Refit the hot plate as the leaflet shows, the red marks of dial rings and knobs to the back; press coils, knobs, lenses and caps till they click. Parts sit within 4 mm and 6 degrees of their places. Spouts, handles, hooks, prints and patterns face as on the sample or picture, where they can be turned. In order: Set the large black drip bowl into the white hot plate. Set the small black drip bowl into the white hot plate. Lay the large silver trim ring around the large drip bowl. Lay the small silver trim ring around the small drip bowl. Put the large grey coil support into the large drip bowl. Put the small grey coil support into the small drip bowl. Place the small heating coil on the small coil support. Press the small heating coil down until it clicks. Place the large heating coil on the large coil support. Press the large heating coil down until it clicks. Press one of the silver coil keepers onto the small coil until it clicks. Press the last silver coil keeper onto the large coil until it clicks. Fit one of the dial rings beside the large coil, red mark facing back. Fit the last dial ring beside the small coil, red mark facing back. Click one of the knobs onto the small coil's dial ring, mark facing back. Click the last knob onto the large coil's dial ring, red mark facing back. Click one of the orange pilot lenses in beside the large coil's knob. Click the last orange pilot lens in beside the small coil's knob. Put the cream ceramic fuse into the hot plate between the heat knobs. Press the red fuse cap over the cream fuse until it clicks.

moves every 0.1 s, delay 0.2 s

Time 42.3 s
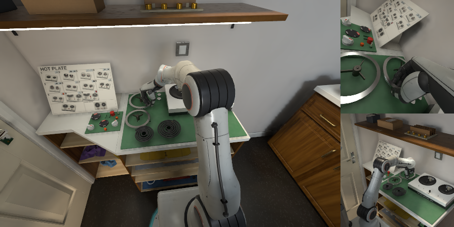C546 R465646422499600500422500562009t522550676i534580678m510580678r486558584l470558576e522543314 E493546

R504471500r500501497l500501497
R509463501
R520462501500499501500t503524492r499502498
R531466502500497501500
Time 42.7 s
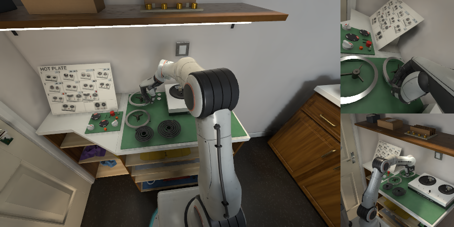C546 R466638422499600500422500562009t522550676i534581678m510580678r486559581l469559573e522541312 E493546

R543473505501497501500
R550482505501497502500
R554489505501496502500
R556492506500496501500
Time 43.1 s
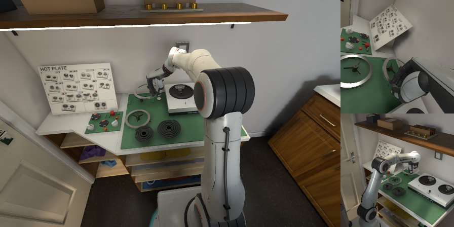C546 R481625424498600501420498560009t522550676i534581678m510580678r486560579l469559572e527539308 E493546

R555493506500497501500
R555494506500497502500
R554493505501496502500
R554493505501496501500
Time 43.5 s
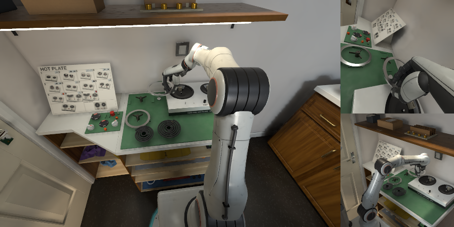C546 R501622426496600502417495556009t522550676i534581678m510580678r486560579l469559572e535539309 E493546

R554493506500496501500
R553495506500497501500
R545502505500497501500
R533509502500498501500
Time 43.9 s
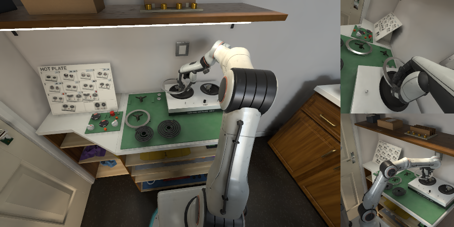C546 R527618429492600504414491550009t522550676i534581678m510580678r486560579l469559572e543542313 E493546

R518514501500499500500
R507513500
R500507499
R499502499
